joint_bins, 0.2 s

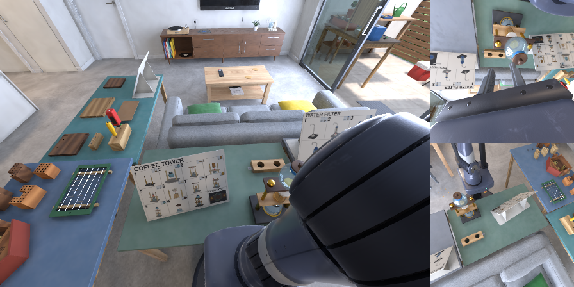R joints 69 0 92 21 90 -93, 242 -249 493, 32 15 -94, -41 91 0, 35. Torso joints 542. Base. Camera 18 147 845, 66 -5 -75, -8 -100 0

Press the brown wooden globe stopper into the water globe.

done
